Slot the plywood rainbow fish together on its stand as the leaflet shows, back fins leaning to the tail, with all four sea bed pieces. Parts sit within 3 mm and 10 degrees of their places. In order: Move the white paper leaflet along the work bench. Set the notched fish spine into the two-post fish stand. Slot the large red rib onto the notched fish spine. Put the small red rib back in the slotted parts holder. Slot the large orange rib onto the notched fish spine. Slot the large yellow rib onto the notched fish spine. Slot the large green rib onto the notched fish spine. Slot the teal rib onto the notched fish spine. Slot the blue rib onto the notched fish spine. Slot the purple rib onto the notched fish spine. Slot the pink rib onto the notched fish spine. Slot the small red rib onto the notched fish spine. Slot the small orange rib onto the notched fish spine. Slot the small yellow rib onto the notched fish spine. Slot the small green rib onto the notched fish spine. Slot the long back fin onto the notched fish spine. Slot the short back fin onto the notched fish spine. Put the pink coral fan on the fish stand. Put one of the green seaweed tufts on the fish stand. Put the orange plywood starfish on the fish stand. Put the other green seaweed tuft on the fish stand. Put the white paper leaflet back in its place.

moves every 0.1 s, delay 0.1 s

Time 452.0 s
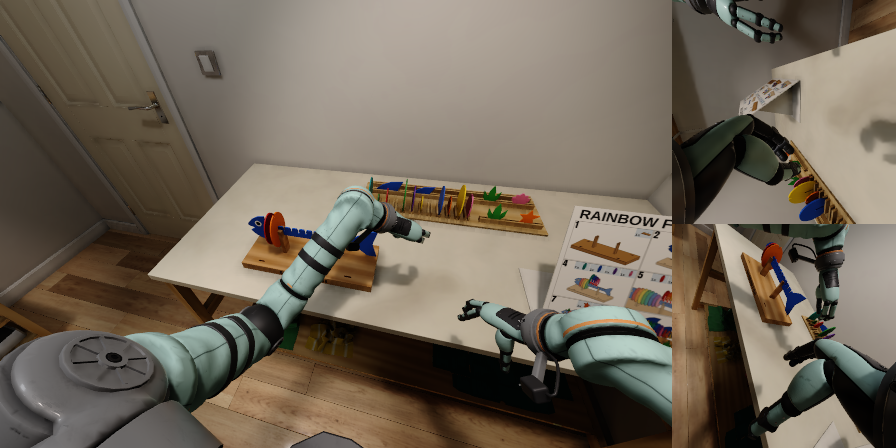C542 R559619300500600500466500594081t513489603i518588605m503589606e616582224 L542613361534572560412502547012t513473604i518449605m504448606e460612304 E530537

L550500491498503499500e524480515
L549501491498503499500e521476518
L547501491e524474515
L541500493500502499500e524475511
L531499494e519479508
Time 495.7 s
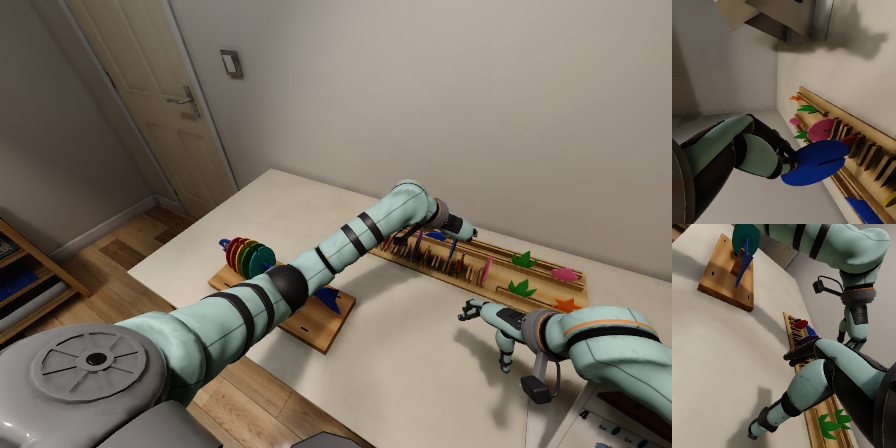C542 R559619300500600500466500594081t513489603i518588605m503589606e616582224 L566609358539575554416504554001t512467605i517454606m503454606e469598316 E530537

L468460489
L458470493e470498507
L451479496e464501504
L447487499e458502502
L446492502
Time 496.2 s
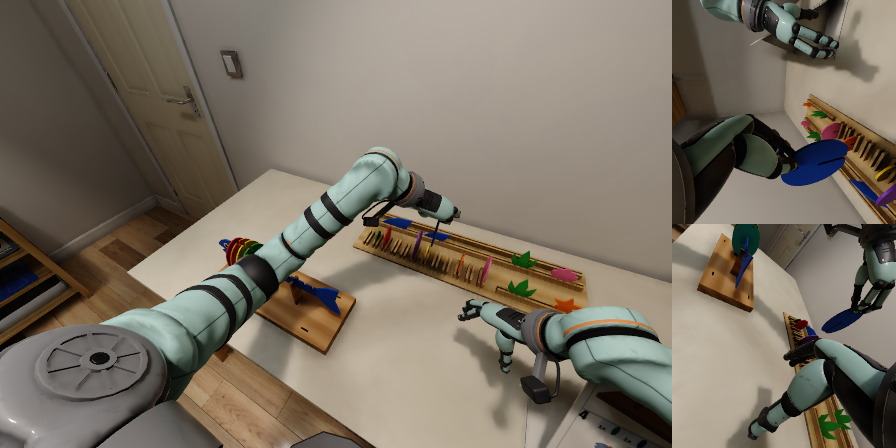C542 R559619300500600500465500594081t513489603i518588605m503589606e616582224 L549592353539574555416504554001t512467605i517454606m503454606e454596321 E530537

L446493502
L446493502
L446493502500500500500e456498490
L446493502e458497487
L446492502e459495486
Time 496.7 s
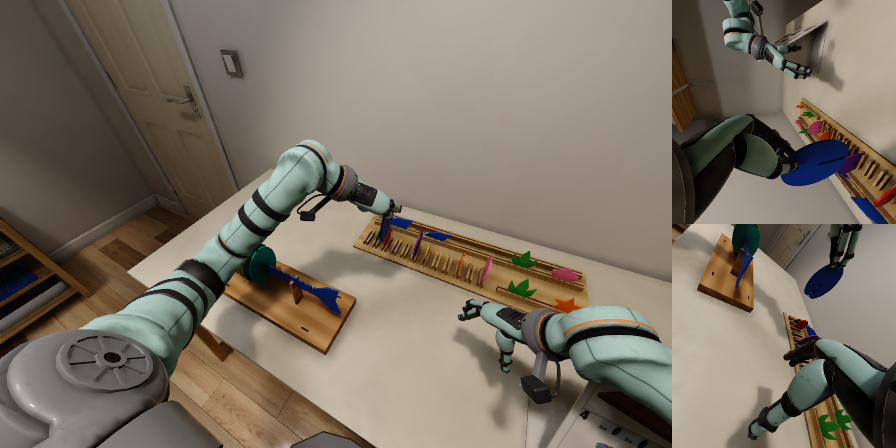C542 R559619300500600500465500594081t513489603i518588605m503589606e617582224 L517587354539574555416505554001t512467605i517454606m503454606e429595318 E530537

L446493502e460494484
L446493502e462493482
L447492502e465492481
L447493501e467492479
L446493501e470493478
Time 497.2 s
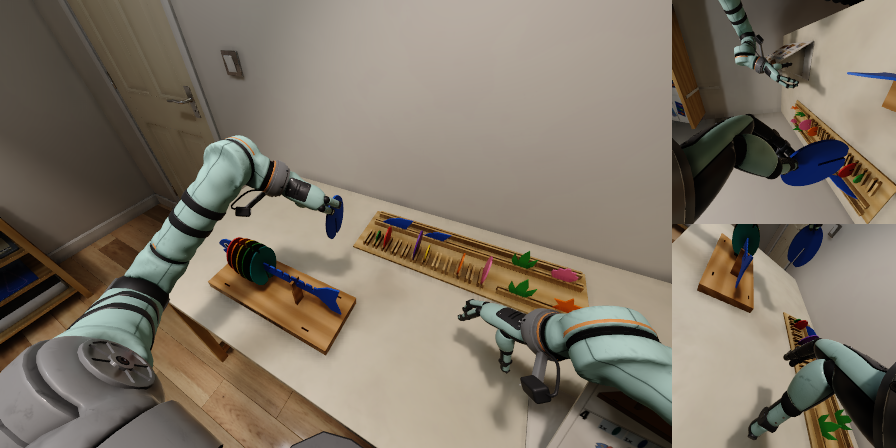C542 R559619301500600500465500594081t513489603i518588605m503589606e617582224 L488584356539574555416505554001t512467605i517454606m503454606e407592309 E530537

L446493501
L448499498
L450508493500500500500
L455519487
L465530481
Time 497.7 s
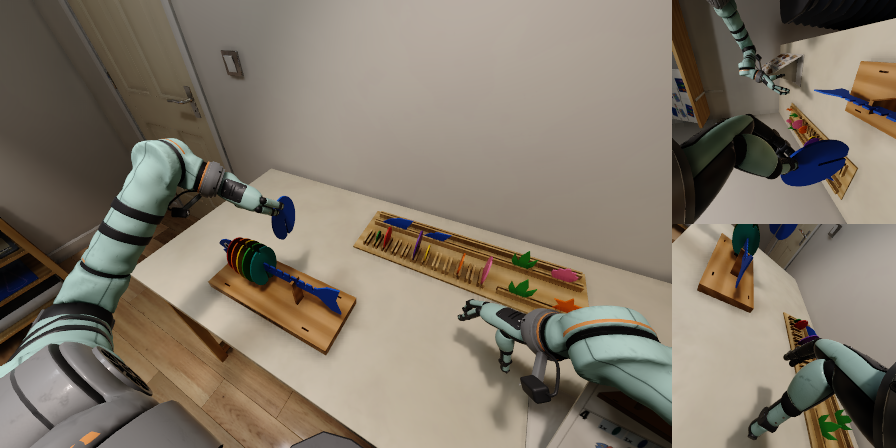C542 R559619301500600500465500594081t513489603i518588605m503589606e617582224 L460584355539574555416505554001t512467605i517454606m503454606e393590294 E530537

L476532480e498522466
L486526483
L493516489
L498506495
hold
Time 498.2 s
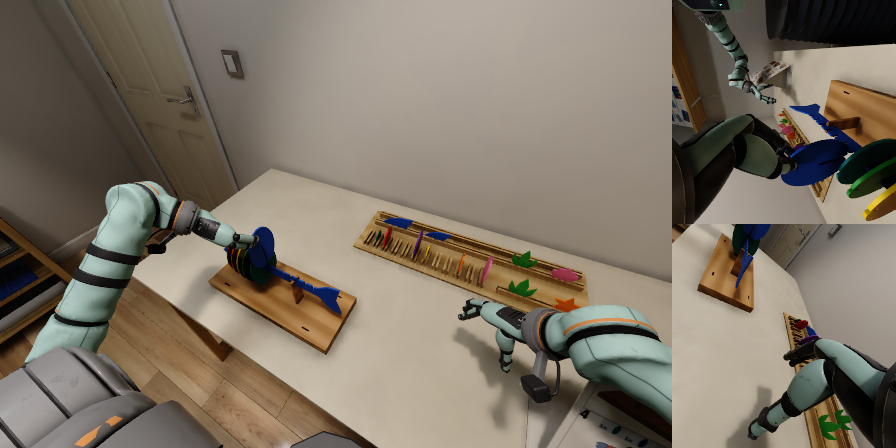C542 R559619301500600500466500594081t513489603i518588605m503589606e617582224 L448598347539574555416505554001t512467605i517454606m503454606e391599278 E530537

hold
hold
L500498498
hold
L501498497
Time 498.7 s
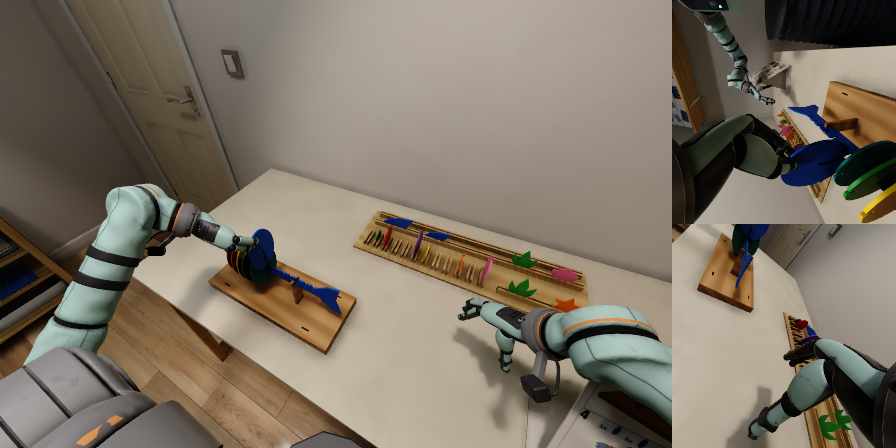C542 R559619301500600500466500594081t513489603i518588605m503589606e617582224 L447599347539574554416505554001t512467605i517454606m503454606e391599278 E530537

hold
hold
hold
L500501500501503499500
L500503501501505498500
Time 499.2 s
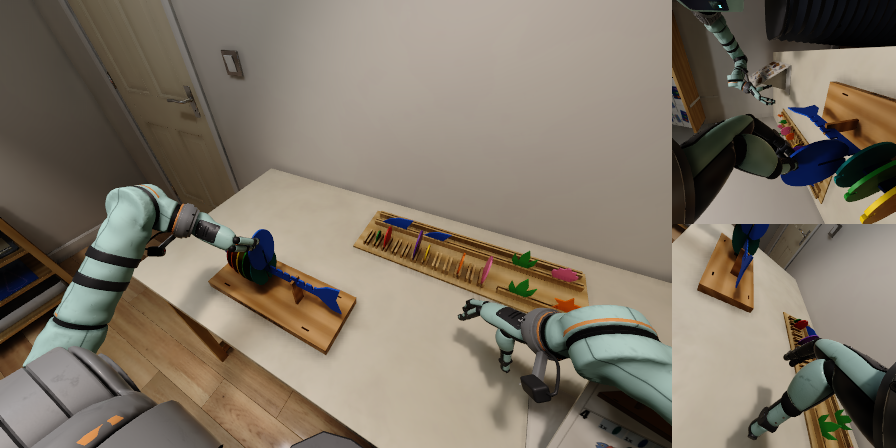C542 R559619301500600500466500594081t513489603i518588605m503589606e617582224 L448599346540574554416505554001t512467605i517454606m503454606e391599278 E530537

L500505501501504499500
L500508500501502500500
L501513499
L501517498
L500520498
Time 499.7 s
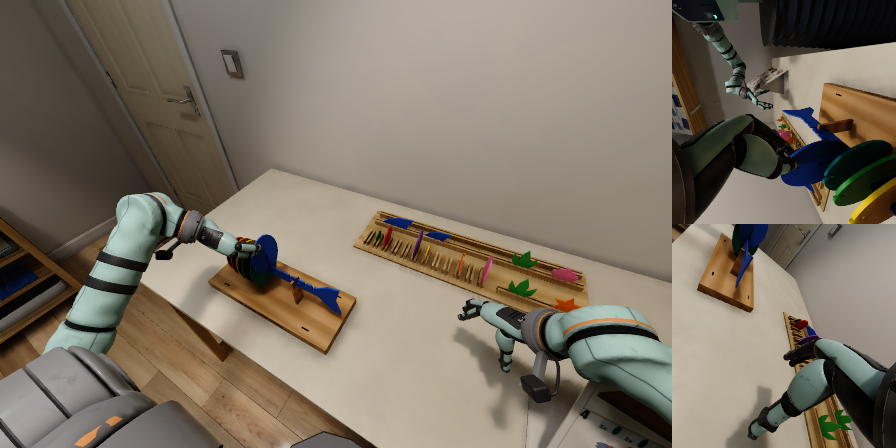C542 R559619301500600500466500594081t513489603i518588605m503589606e617582224 L448605347544573553419505559001t512467605i517454606m503454606e393602277 E530537

L500521499
L500518499500500500500e510511496
L500514499e509510497
L500512499
L501510498
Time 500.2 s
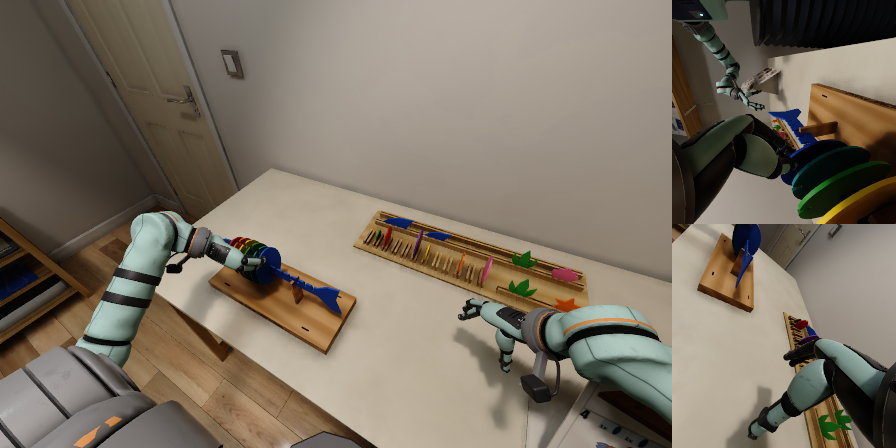C542 R559619301500600500466500594081t513489603i518588605m503589606e617582224 L448615347544573553419506559001t512467605i517454606m503454606e397608274 E530537

L501505498
L500500499
hold
hold
hold
hold
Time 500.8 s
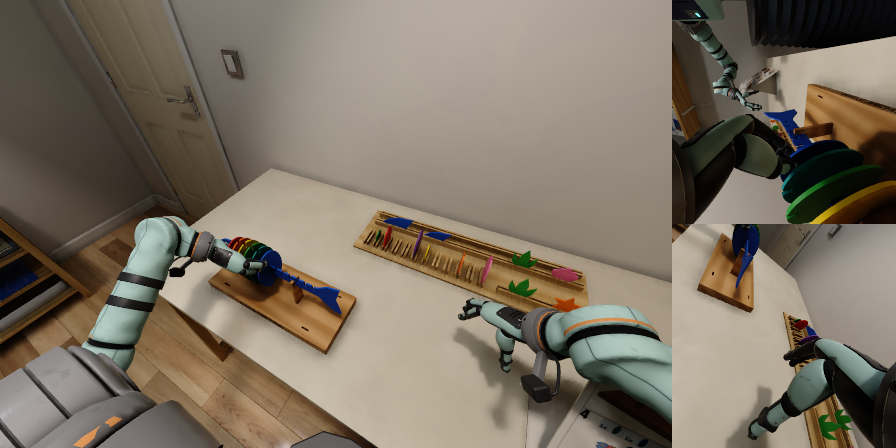C542 R559619301500600500466500594081t513489603i518588605m503589606e617582224 L448618347544573553419506559001t512467605i517453606m503454606e398609273 E530537

hold
L500499500
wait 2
Lt500497499
Lt500499500i500501500m500501500
Lt500501500i500499500m500499500
Lt500501500i500498500m500498500
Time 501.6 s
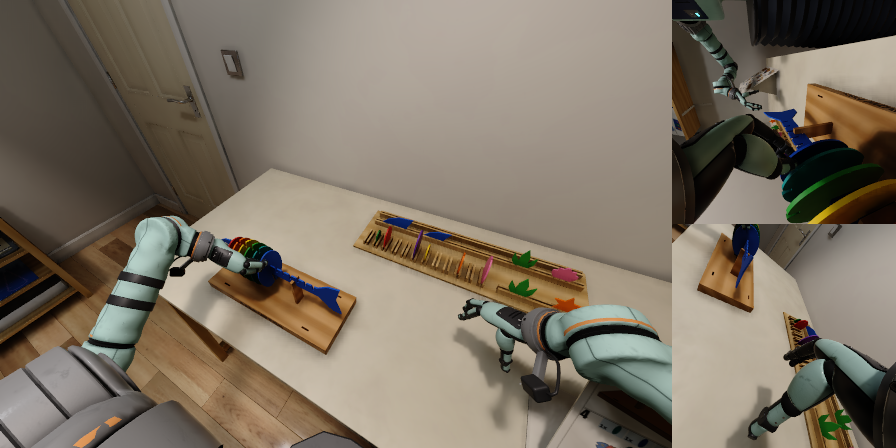C542 R559619301500600500466500594081t513489603i518588605m503589606e617582224 L448618347544573553419505559001t512467605i517453606m503454606e398609273 E530537

Lt500502500i500498500m500497500
L501498499t500503500i500497500m500497500
Lt500504500i500496500m500496500
hold
hold
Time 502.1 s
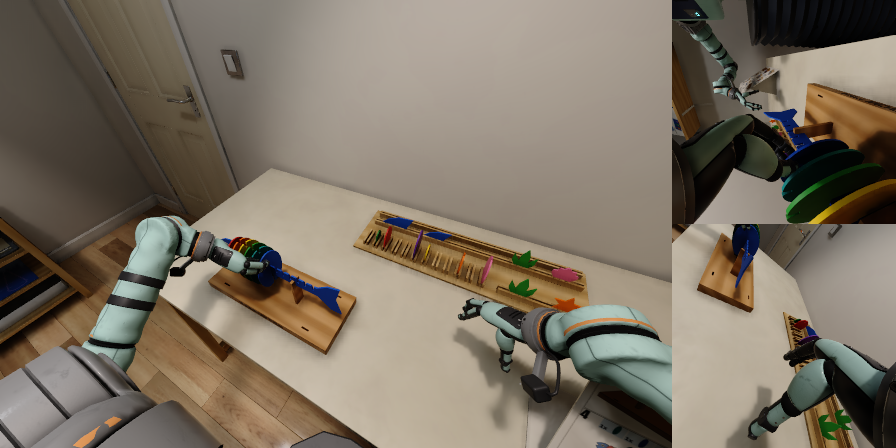C542 R559619301500600500466500594081t513489603i518588605m503589606e617582224 L448618347544573553419506559008t512470605i517450606m503450606e398609273 E530537

Lt500502500
Lt500502500
L500498498
Lt500503500
L500498498
L500497497t501502500
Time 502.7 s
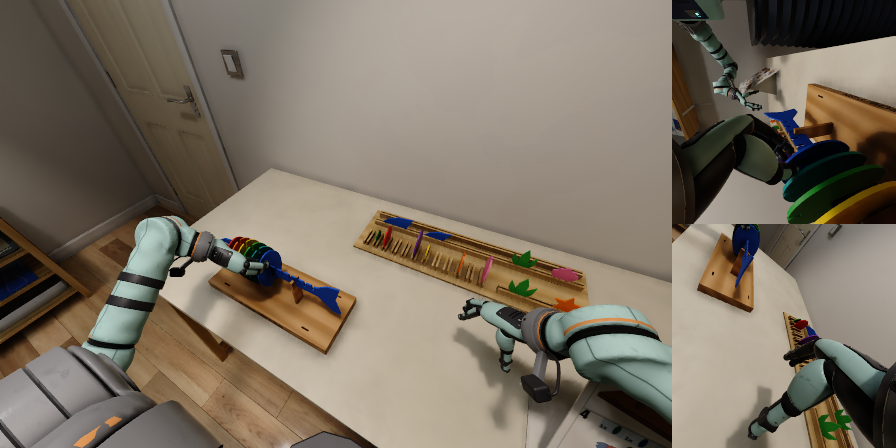C542 R559619301500600500466500594081t513489603i518588605m503589606e617582224 L448618347544573553419505559012t512472604i517448606m503448606e398609273 E530537

L497493494
L497488493
L509487495t500499500i500501500
L525488500m500501500
L539491506498500501500
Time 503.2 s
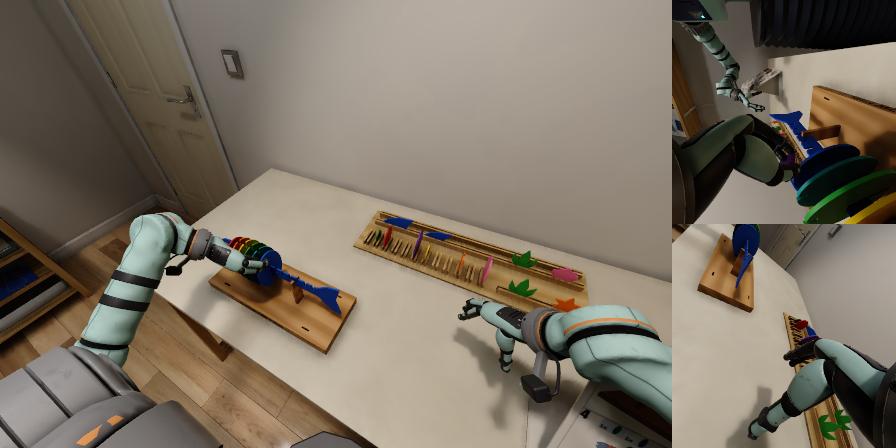C542 R559619301500600500466500594081t513489603i518588605m503589606e617582224 L449614345544573553419505559013t513474604i517448606m503448606e397608273 E530537

L548494511497500502500e521506530
L551496513497499502500
L551496513497499502500
L551496512498499502500
L551496512498499501500e534502531
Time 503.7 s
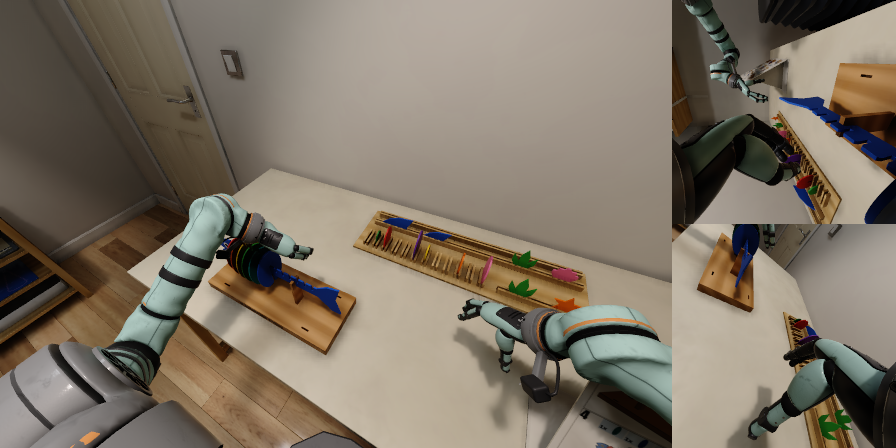C542 R559619301500600500466500594081t513489603i518588605m503589606e617582224 L476612352540577549418505558012t513473604i517449606m503449606e407609288 E530537

L551496512497499501500e538501530
L551496512497499502500e539498530
L552496512497499502500e540496528
L552495513497499502500e542494526
L551495513498498502500
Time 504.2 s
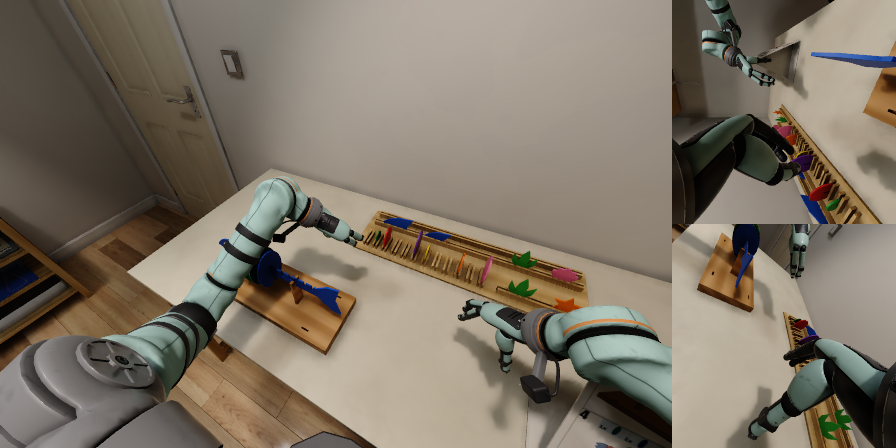C542 R559619301500600500466500594081t513489603i518588605m503589606e617582224 L505611359536582545417506556012t513473604i517449606m503449606e427609305 E530537

L551496512498498502500
L551496512497499502500
L551498513497499502500
L549505514498499502500
L545513515498499501500
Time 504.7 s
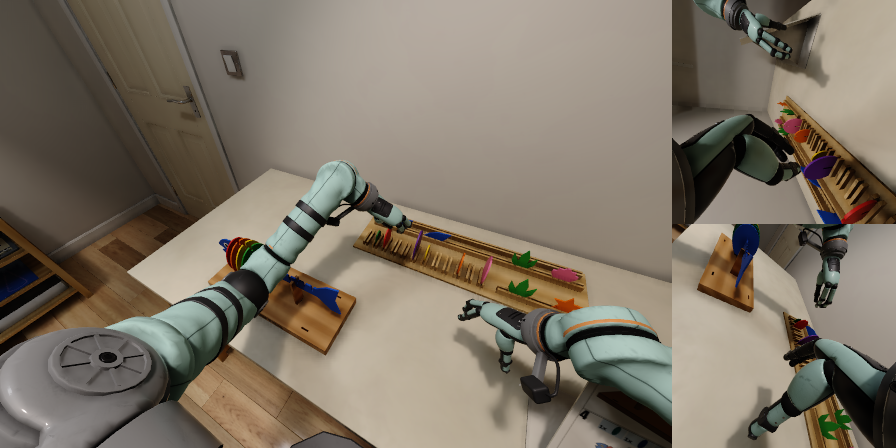C542 R559619300500600500466500594081t513489603i518588605m503589606e617582224 L530610366532585541416505554011t513473604i517449606m503449606e451602316 E530537

L537524515
L528533513
L517531510
L508523506
L503513502
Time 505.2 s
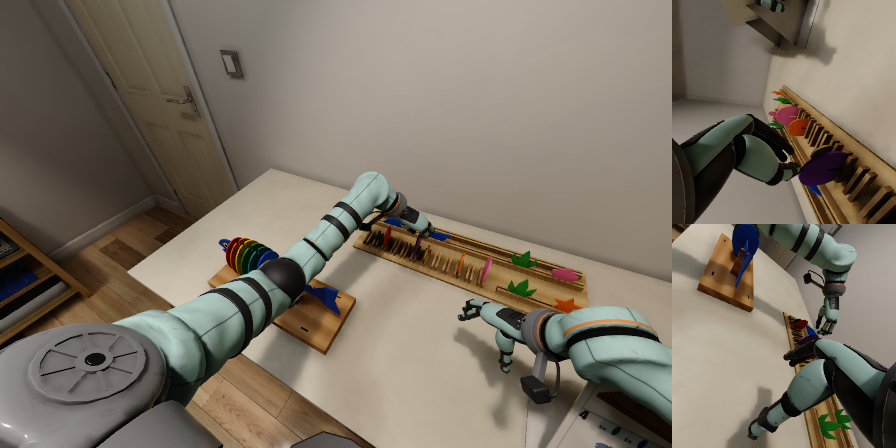C542 R559619300500600500466500594081t513489603i518588605m503589606e616582224 L548625374530587540416505553011t513473604i517449606m503449606e468596317 E530537

hold
hold
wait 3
L498498500
hold
hold
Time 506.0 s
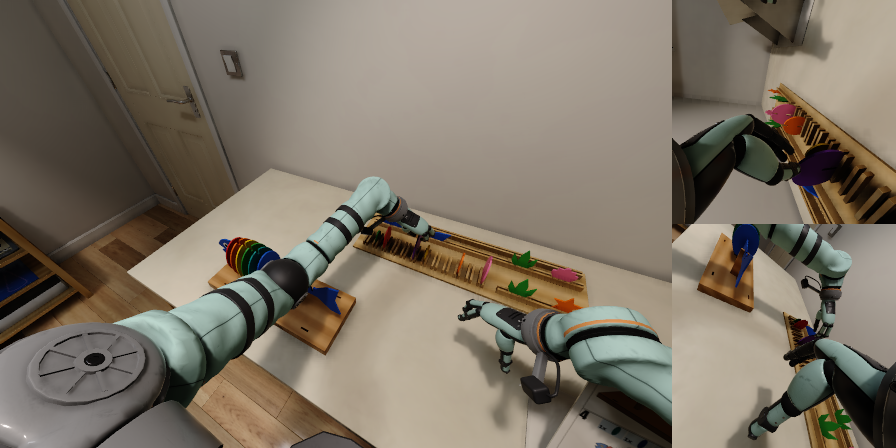C542 R559619300500600500466500594081t513489603i518588605m503589606e616582224 L549628375530586540415505553011t513473604i517449606m503449606e470596317 E530537

hold
L501503500
L502507502
L502507503
L502506502
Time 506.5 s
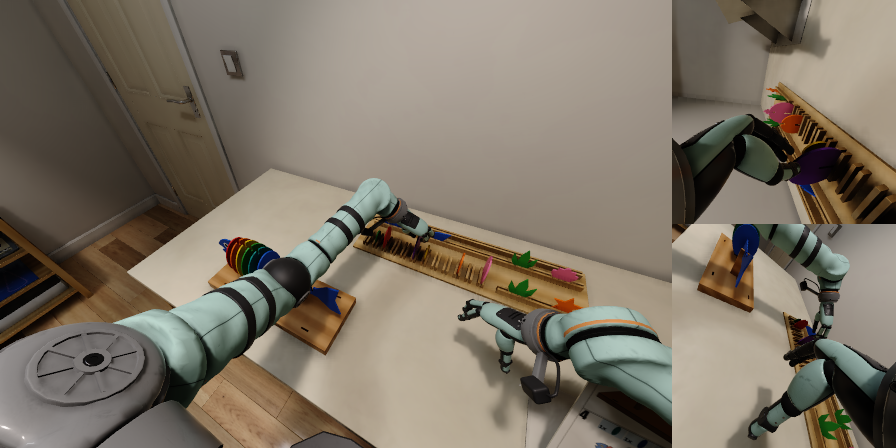C542 R559619300500600500466500594081t513489603i518588605m503589606e616582224 L549630376531586540415505553011t513473604i517449606m503449606e471595317 E530537

L501503500
hold
L499498499
hold
Lt500498500i500504499m501504499
Lt500496500i500506499m501506499
Lt500496500i500506500
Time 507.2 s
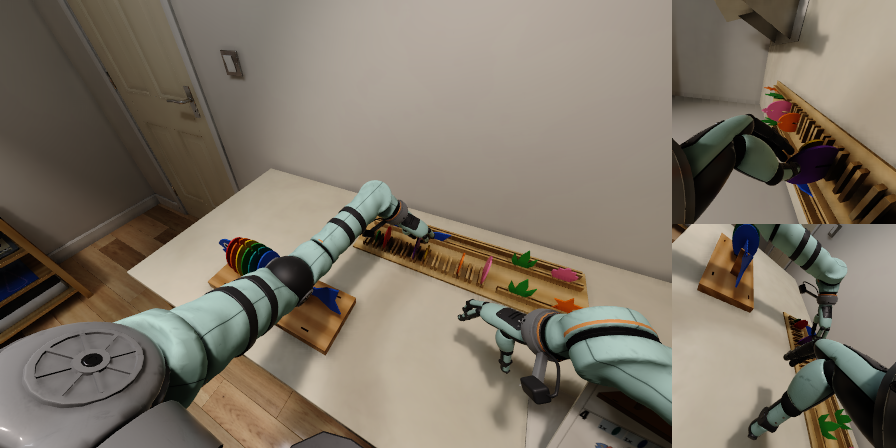C542 R559619300500600500466500594081t513489603i518588605m503589606e616582224 L550632376530586540415505553011t513473604i517449606m503449606e472594317 E530537

Lt500496500i500504500m500505500
Lt500496500i500505500m500504500
Lt500499500i500502500m500499500
Lt500496499i500502499m500500499
hold
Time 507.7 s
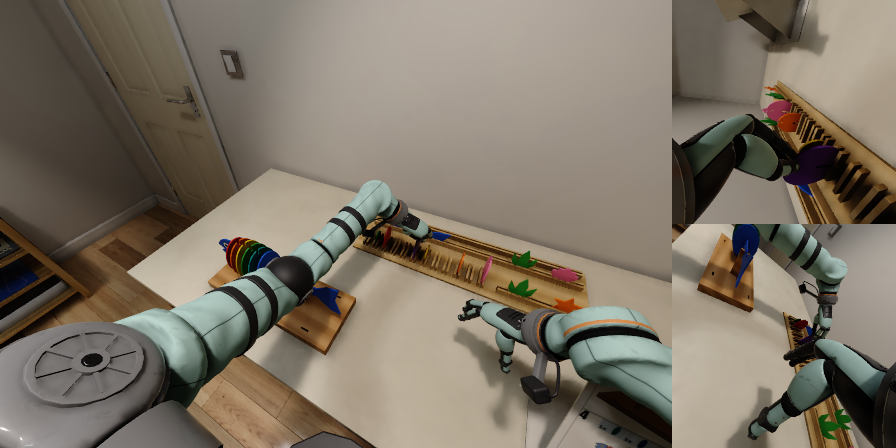C542 R559619300500600500466500594081t513489603i518588605m503589606e616582224 L550632376530586540415505553002t513469605i517455606m504455605e472594317 E530537

Lt501494498i500504498m500503499
Li500504499
hold
L499496499t500495499m500502500
L499493499
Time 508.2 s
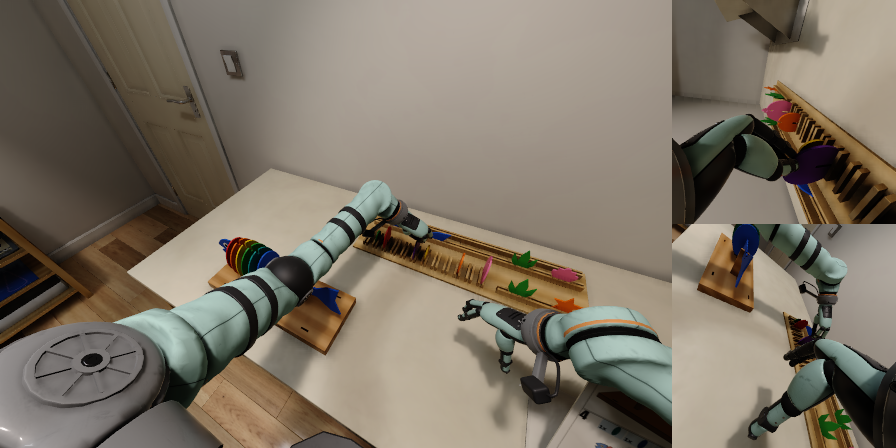C542 R559619300500600500466500594081t513489603i518588605m503589606e616582224 L550632376530586540415505553001t513469604i518455606m504455605e472594317 E530537

L499486499
L497482498
L483482493
L466484488e473518495
L456485486e465520493
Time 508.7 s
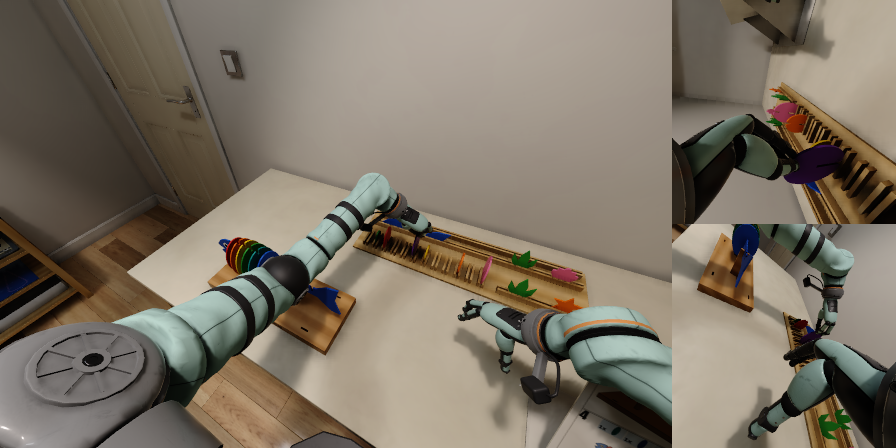C542 R559619300500600500466500594081t513489603i518588605m503589606e616582224 L547625375530586540415505553001t513469605i518456606m504455606e468596318 E530537

L452484485e460516494
L451484484e459513494
L451484484
L451485484
L451484484
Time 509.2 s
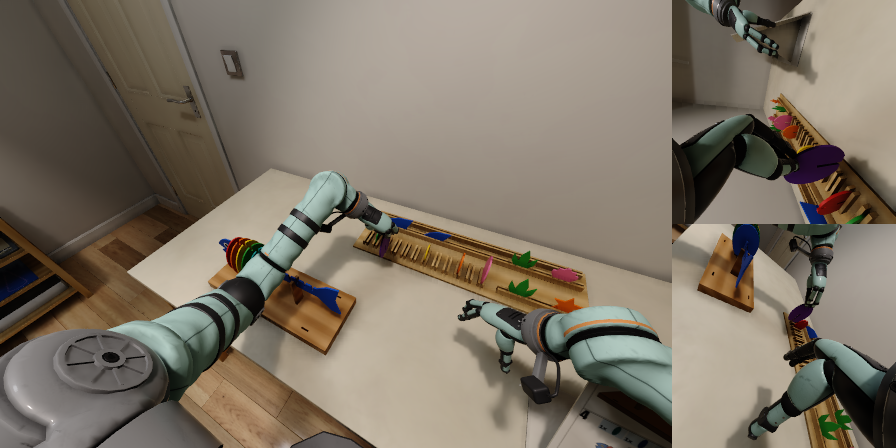C542 R559619300500600500465500594081t513489603i518588605m503589606e617582224 L522617367530586541415505553001t513469605i518456606m504455606e446605313 E530537

L451484483
L451483483e459496490
L451483484e460494488
L451484484e460491487
L451484484e460489485
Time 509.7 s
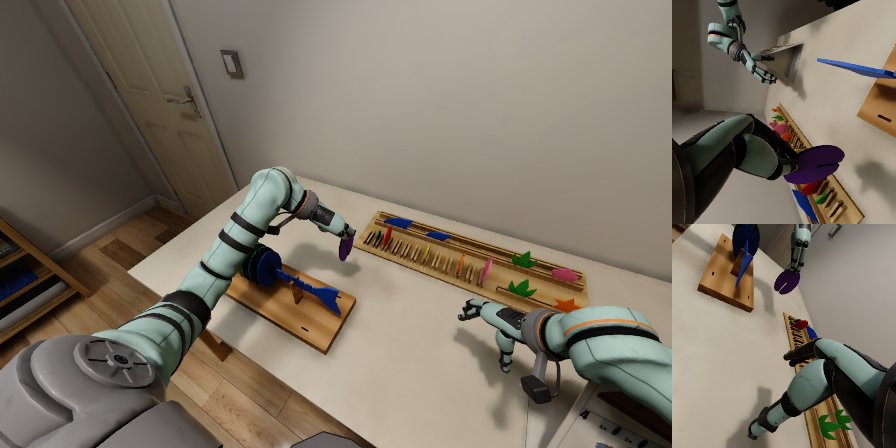C542 R559619300500600500465500594081t513489603i518588605m503589606e617582224 L495608359531586541415505553001t513469605i518456606m504455606e422604307 E530537

L451484484e461488483
L452484484e463487481
L452483484e465485480
L452483484e467484478
L455486484e472486477
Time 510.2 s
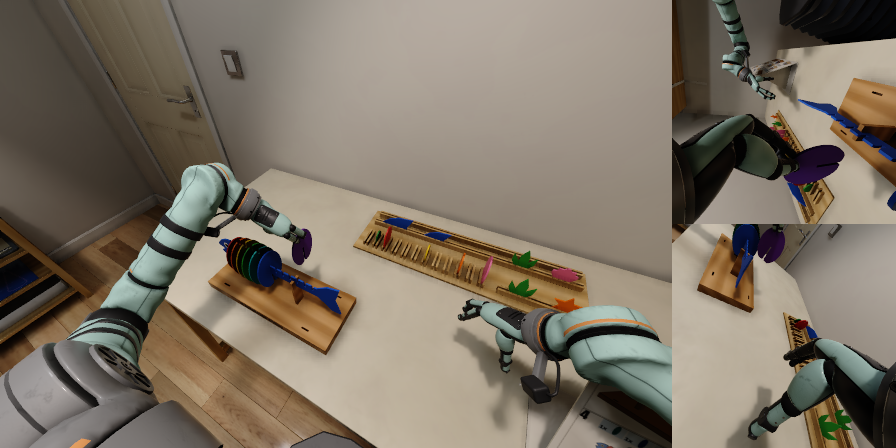C542 R559619301500600500465500594081t513489603i518588605m503589606e617582224 L469600351531586540415505553001t513469605i518456606m504455606e401598297 E530537

L467495488e482493481
L480505493e492500487
L491505497e498502494
hold
L500499499500500501500
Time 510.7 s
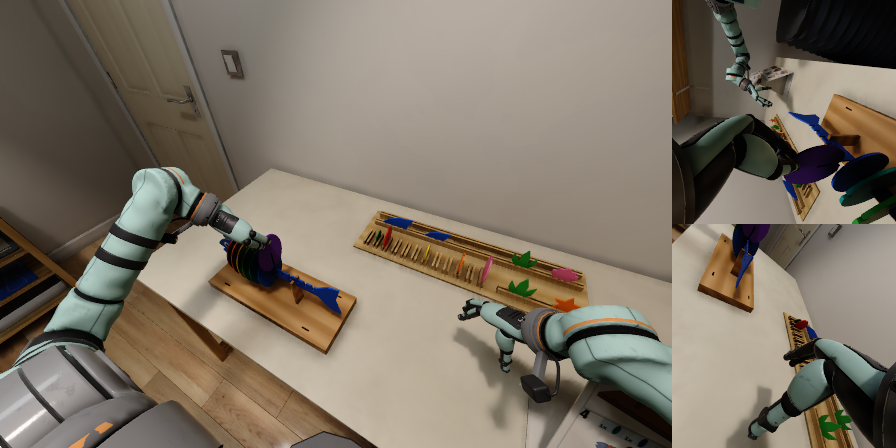C542 R559619301500600500466500594081t513489603i518588605m503589606e617582224 L454599346531586540415506553001t513469605i518456606m504455606e392595288 E530537

hold
hold
L500498498
hold
L501498498
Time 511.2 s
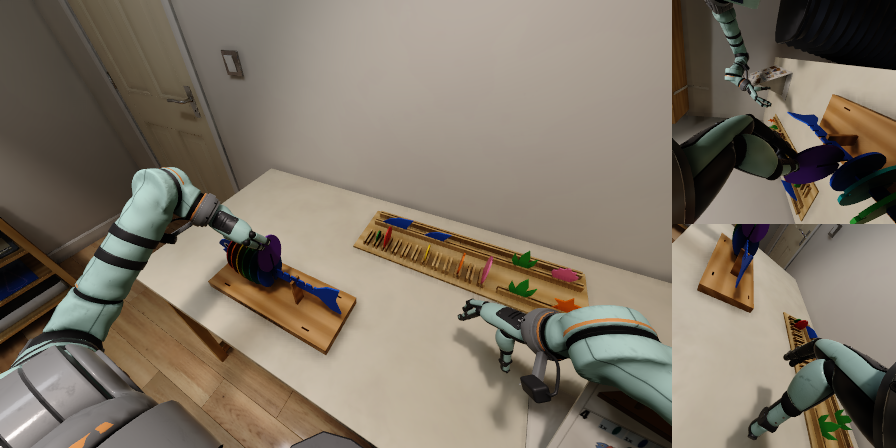C542 R559619301500600500466500594081t513489603i518588605m503589606e617582224 L453599346530587540415505553001t513469605i518456606m504455606e392595287 E530537

hold
L501498498
hold
hold
L500502498502500499500
L500507497504500498500
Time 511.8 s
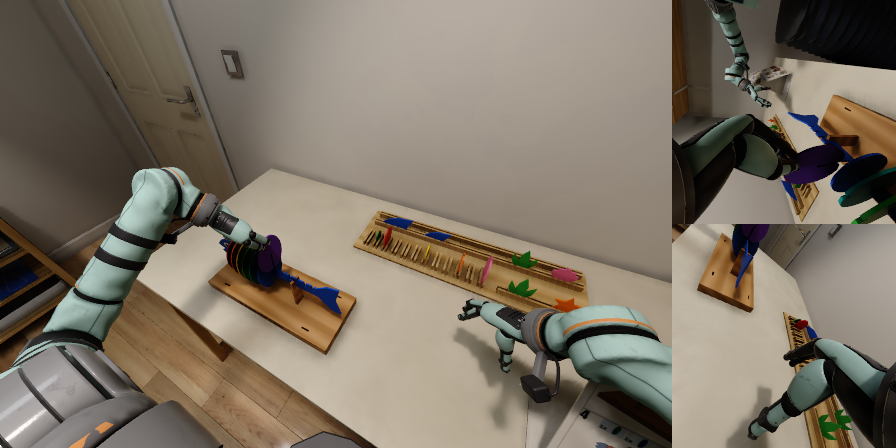C542 R559619301500600500466500594081t513489603i518588605m503589606e617582224 L454599346530586540415505553001t513469605i518456606m504455606e392595287 E530537

L501511497
L500514499501500499500
L500519499
L500522499
L500520498t501494498m500503498e511514493
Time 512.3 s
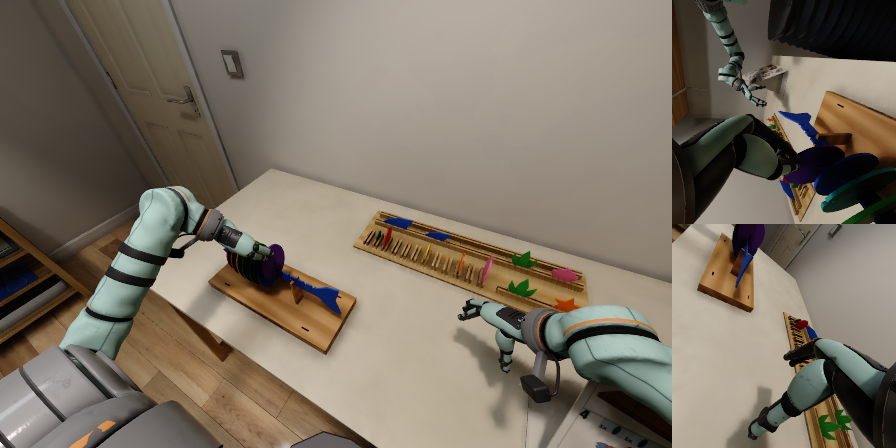C542 R559619301500600500466500594081t513489603i518588605m503589606e617582224 L454608345533584543416505553001t513469605i518456606m504455606e395602283 E530537

L500517498
L501514499
L501511499
L500505499
hold
